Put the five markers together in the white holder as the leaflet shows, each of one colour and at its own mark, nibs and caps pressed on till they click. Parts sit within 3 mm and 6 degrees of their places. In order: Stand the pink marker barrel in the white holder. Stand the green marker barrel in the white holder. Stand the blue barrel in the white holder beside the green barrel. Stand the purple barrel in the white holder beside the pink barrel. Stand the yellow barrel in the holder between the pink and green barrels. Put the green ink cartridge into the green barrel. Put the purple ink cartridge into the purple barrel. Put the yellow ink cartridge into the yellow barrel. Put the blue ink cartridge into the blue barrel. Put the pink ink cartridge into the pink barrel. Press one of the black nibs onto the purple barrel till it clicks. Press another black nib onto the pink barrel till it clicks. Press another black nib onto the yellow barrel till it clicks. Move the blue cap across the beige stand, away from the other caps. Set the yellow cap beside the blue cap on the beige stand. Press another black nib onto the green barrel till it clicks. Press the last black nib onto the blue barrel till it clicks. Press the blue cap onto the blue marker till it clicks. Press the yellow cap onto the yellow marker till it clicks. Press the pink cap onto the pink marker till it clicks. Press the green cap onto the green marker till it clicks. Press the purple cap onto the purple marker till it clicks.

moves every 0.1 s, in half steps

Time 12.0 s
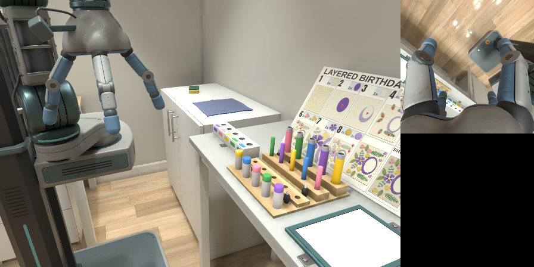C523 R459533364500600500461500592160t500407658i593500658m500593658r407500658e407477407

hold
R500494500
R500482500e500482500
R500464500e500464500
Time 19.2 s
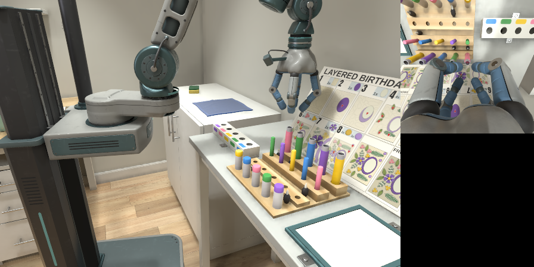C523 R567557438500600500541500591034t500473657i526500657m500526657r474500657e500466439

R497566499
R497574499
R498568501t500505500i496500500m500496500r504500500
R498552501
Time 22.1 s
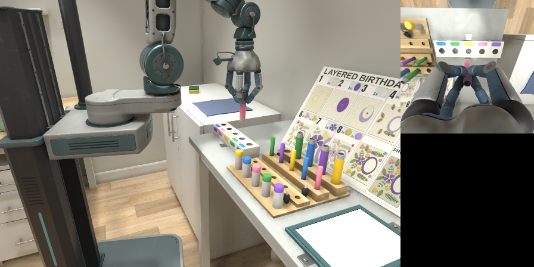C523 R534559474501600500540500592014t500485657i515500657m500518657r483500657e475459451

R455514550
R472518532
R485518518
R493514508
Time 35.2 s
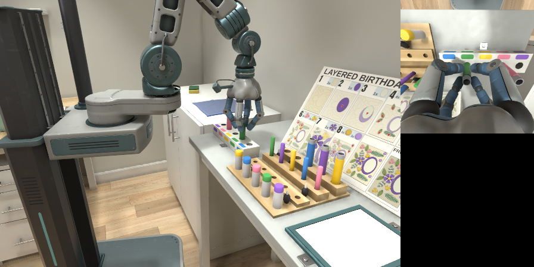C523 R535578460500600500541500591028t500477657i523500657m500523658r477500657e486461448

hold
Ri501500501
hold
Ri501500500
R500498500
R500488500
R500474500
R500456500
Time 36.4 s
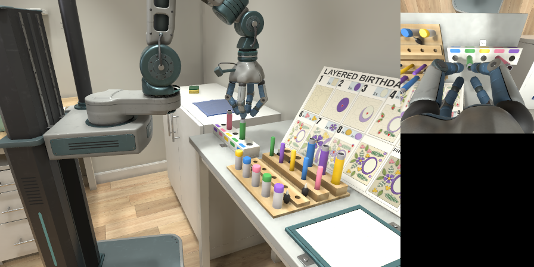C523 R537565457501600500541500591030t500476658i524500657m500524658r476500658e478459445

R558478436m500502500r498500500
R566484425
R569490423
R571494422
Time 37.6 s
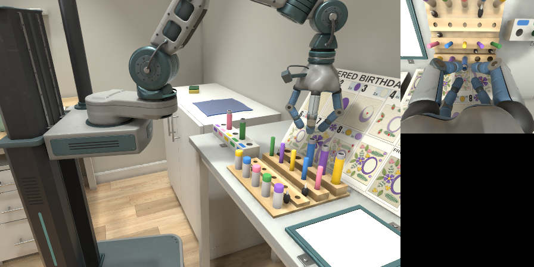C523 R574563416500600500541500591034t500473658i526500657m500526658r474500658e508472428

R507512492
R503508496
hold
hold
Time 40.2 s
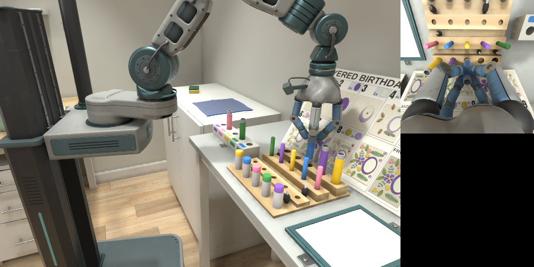C523 R575567416500600500541500591014t500484658i516500657m500517658r483500657e510474427

R482418517t500511495i488500494r514500493
R465432531t500512494i486500492m500481490r516500492
R448448547t500513493i484500491m500480489r518500491
R433468560t500514493i483500491m500479488r518500490
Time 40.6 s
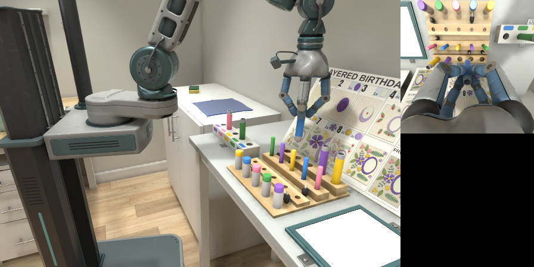C523 R566554423501600500541500591013t500484658i516500657m500517658r483500657e500466431

R423484568
R418500571
R417510573
R421520569
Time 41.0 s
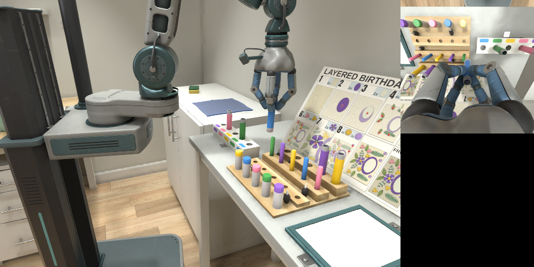C523 R549554438501600499541500591013t500485658i516500657m500517658r483500657e484460438

R429530562
R446536548
R465538531
R480532518
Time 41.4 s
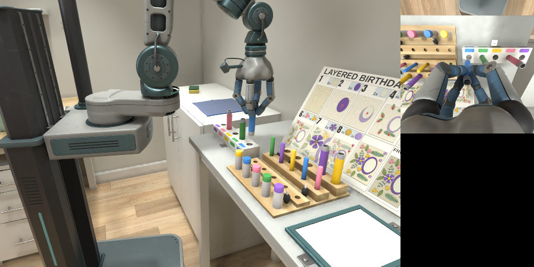C523 R539562447500600499541500591013t500485658i516500657m500517658r483500657e478459441

R490524508
R496514502
R500508500
hold
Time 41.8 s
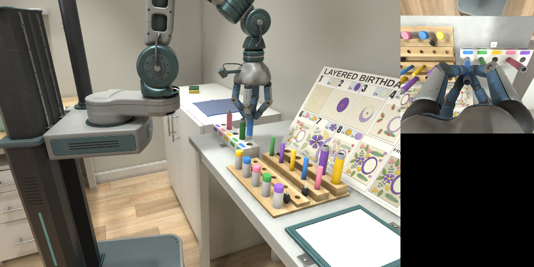C523 R539565447500600500541500591013t500485658i516500657m500517658r483500657e479459442

hold
R500500500
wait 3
R502508499
R502518499
R502522499
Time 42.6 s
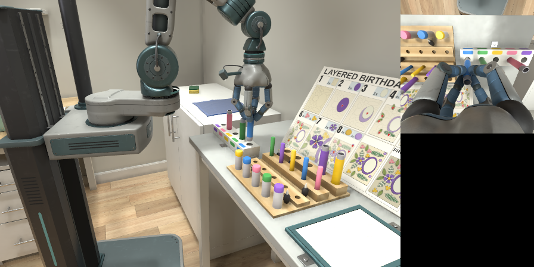C523 R539567447500600500541500591013t500485658i516500657m500517658r483500657e480460442

R500520500
R500520500
R500522500
R500528500
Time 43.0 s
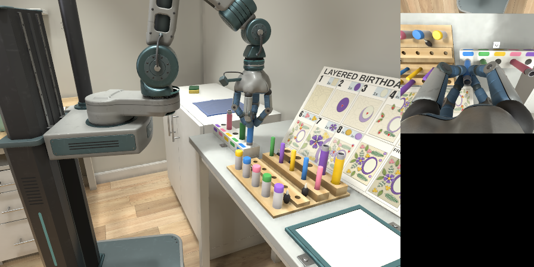C523 R539571447500600500541500591013t500485658i516500657m500517658r483500657e484460442

R500528500
R500526500
R500522500
R500514500
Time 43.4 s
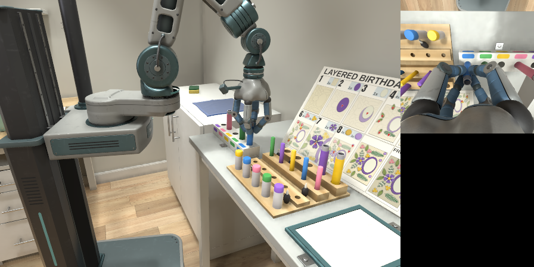C523 R539577447500600500541500591013t500485658i516500657m500517658r483500657e488461442

R500508500
hold
Rt500513493m499479488r518501490
Rm499479488r518501490
Rm499479488r518501490
Rm499479488r518501490
R500500500m499479488r518501490
Rm499479488r518501490
Rm499479488r518501490
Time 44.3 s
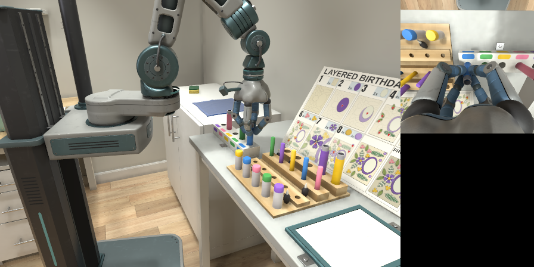C523 R539578447500600500541500591014t500484658i517500657m500517658r483500657e488461443

Rm499479488r518501490
Rt500508497i490500495m499487494r511500495
Rt500501499i498500499m500498499r502500499
Rt500498500i502500500m500502500r498500500
Rt500496500i504500500m500504500r496500500
Rt500492500i507500500m500507500r493500500
Ri508500500m500507499r493500500
Rt500496499i504500500m500504499r496500500
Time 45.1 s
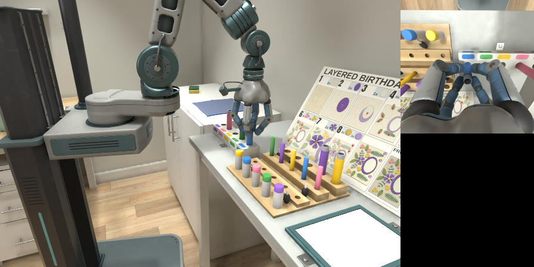C523 R539578447500600500541500591028t500476658i523500657m500523658r477500658e488461443

Ri501500500m500501499
Rr501500500
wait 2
R500488500
R500474500
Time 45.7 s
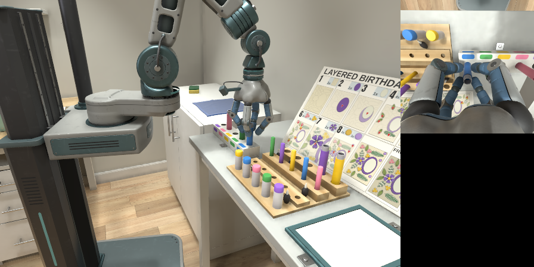C523 R539577447500600500541500591030t500476657i524500657m500525657r476500658e488461442

R502454499
R506444494t500498500i502500500m500502500r497500500
R523448476
R541460454
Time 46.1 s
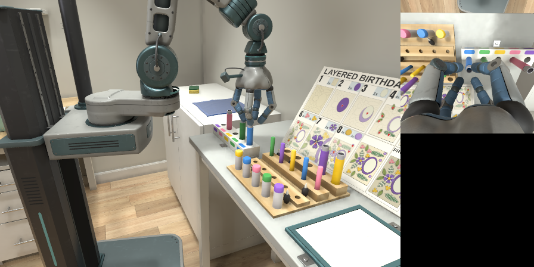C523 R541566446501600500541500591032t500474657i525500657m500526657r474500658e482460441

R560472435
R570480425
R576486419
R577490416
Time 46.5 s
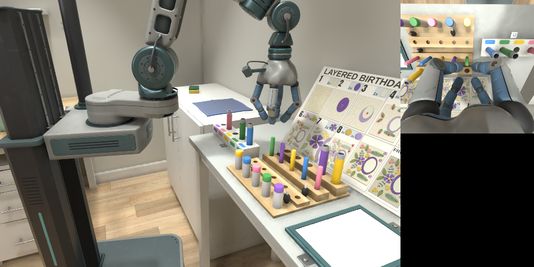C523 R555562431500600500541500591034t500474657i526500657m500526657r473500658e491463435

R577494416
R576496419
R572502424
R564508430
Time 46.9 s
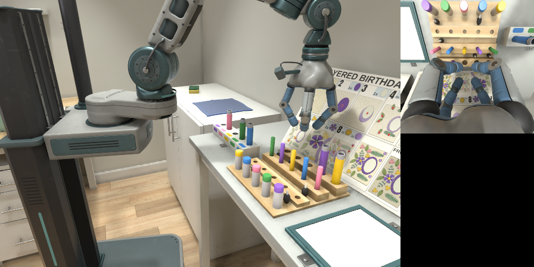C523 R571561414499600500541500591034t500474657i526500657m500526657r473500658e505470427

R551514447
R537516464
R521516479
R510516490
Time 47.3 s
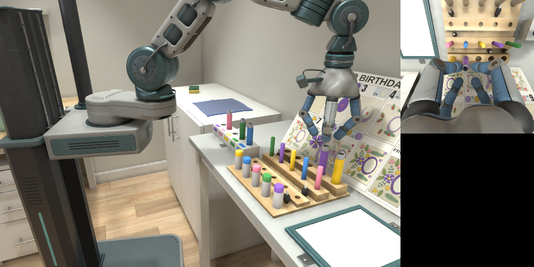C523 R579564405499600500541500591034t500474657i526500657m500526657r473500658e513477422

hold
R502504499
hold
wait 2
R498510501
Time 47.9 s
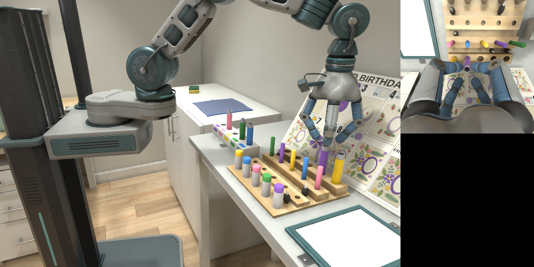C523 R579565404500600500541500591034t500474657i526500657m500526657r473500658e513477421

R500522500
R500536500
R500544500t500504500i496500500m500495500r505500500
R500540500
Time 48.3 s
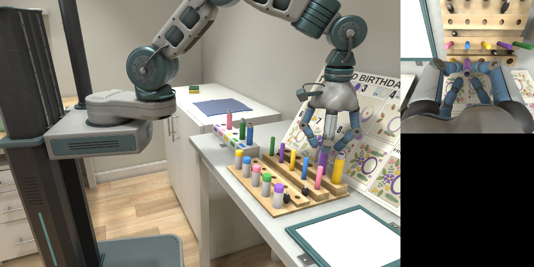C523 R579572404500600500541500591032t500474657i526500657m500526657r474500658e515479421

R500528500t500504500i496500500m500495500r506500500
R498520501t500504500i495500500m500495500r506500500
R500516500t500504500m500495500r506500500
R500512500t500504500i495500500m500495500r506500500
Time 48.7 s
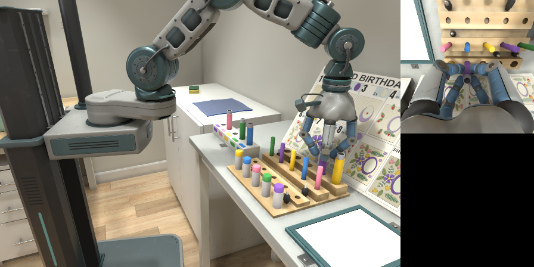C523 R579577404500600500541500591020t500480657i520500657m500519658r481500658e516481420

Rt500504500i495500500m500495500r506500500
Rt500504500i501500500m500499500r501500500
Rt500503498i494500497m500493497r507500496
Rt500507496i487500493m500486493r514500492
R500502500t500510494i481500490m500481489r519500489
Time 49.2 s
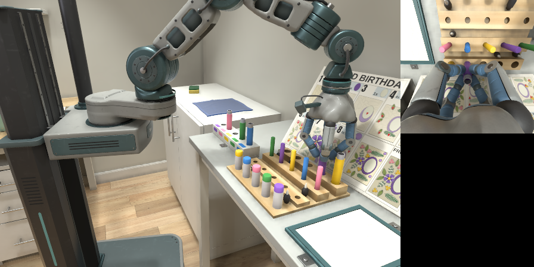C523 R579578404500600500541500591015t500483657i518500657m500517658r484500658e516481420

hold
R500494500
R500482500
R500462500
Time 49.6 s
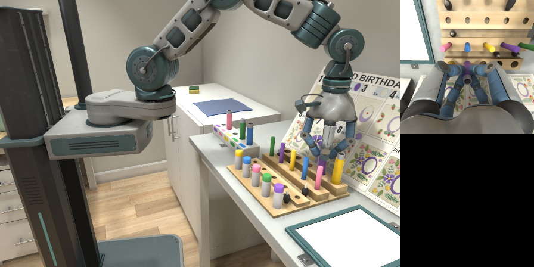C523 R579576404500600500541500591014t500483656i518500657m500516657r485500657e516480421

R500442500
R494436510
R484444525
R470456549
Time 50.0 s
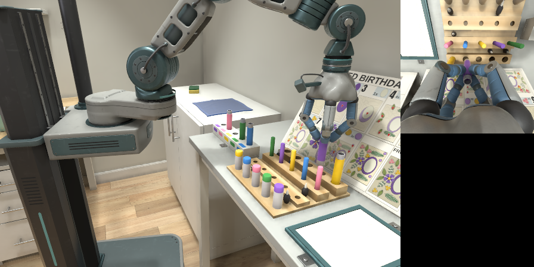C523 R578565406501600500541500591014t500483656i518500657m500516657r485500657e511475423

R454462569
R445468583
R442472589
R443478591
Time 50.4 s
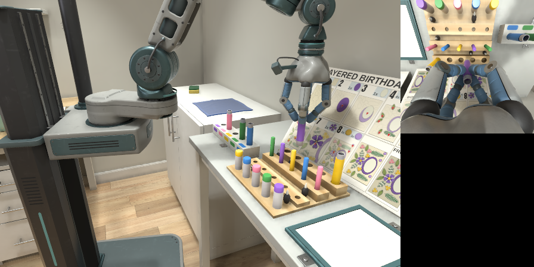C523 R567558423501600499541500591014t500483656i518500657m500516657r485500657e500466432

R443480591
R443482591
R442482589
R440480590
